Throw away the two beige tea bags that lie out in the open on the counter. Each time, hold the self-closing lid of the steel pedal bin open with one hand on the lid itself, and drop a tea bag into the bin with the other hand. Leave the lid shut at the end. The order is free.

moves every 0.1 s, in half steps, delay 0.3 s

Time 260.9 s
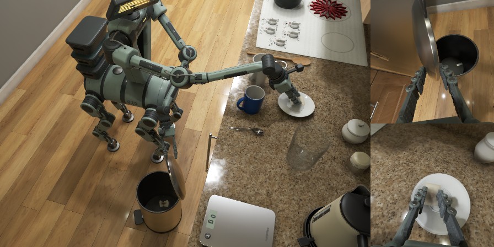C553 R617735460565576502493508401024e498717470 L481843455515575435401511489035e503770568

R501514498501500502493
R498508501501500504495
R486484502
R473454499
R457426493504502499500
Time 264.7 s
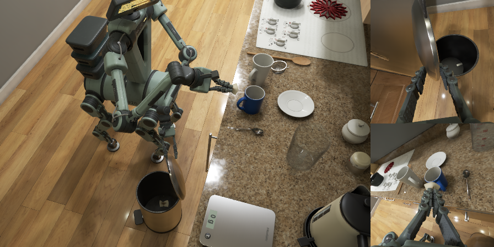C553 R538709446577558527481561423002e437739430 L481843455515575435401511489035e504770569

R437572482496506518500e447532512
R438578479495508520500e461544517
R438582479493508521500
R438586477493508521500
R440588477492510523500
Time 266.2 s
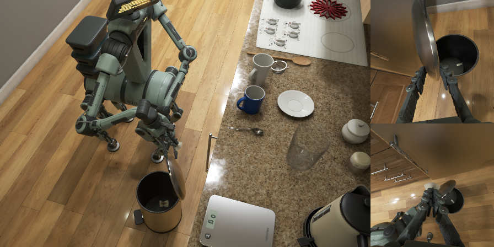C553 R486775429542591497437527427002e391767448 L481843455515575435401511489035e503770569

R436584478489508513500
R441586481490508509500
R446588485493506504500
R460594490494504500500
R474600497
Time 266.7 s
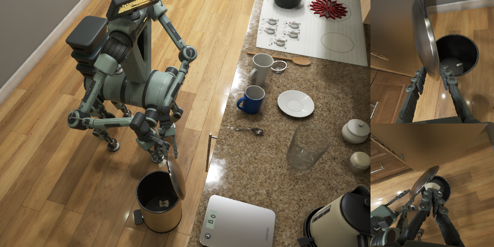C553 R468799422527595484428509431002e378772460 L481843455515575435401511489035e503770569

R488604501500500500500
R496604501502500499500
R501604502502502499500
R501604504
R501600504500502500500
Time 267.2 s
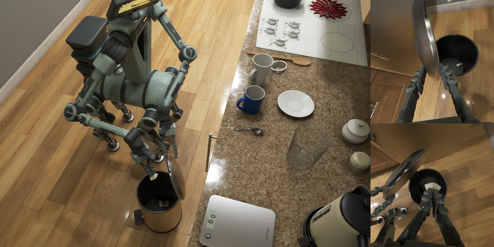C553 R459826420525595480426506433002e370777475 L481843455515575435401511489035e503770569

R499594504500504500500
R497578505
R497558503499502498540
R501532502
hold
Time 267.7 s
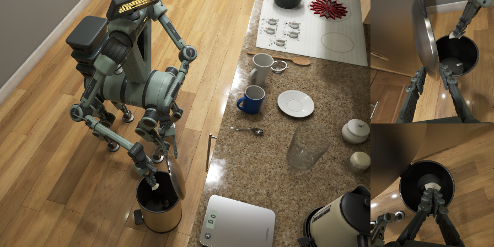C553 R458855421524595481425506435002e374784481 L481843455515575435401511489034e503770569

hold
hold
hold
hold
hold
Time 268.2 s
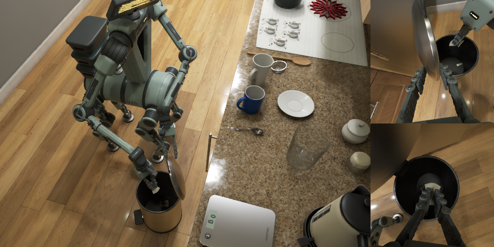C553 R458863421525595480424506435015e376786483 L481843455515575435401511489034e503770569

hold
hold
hold
hold
R495468505500510492503e484500525
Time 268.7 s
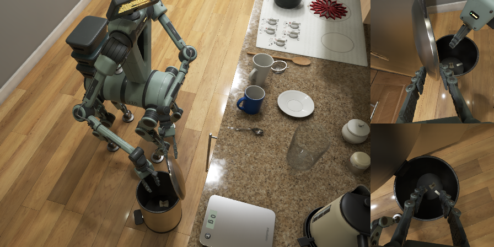C553 R458863421525595480424506435042e376786483 L481843455515575435401511489034e503770569

R491434513502518483504
R490416517502522477500
R490410517503524474507
R491406519504524476500
R495404520504524476500
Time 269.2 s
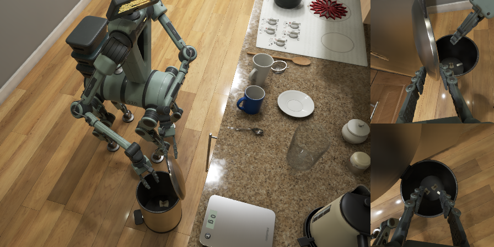C553 R457853423531592478419513442042e372785487 L481843455515575435401511489034e503770569

R504404522503524474500
R511408524501524475500
R525418524502522477500
R539430523502520477500
R545444521501518479500
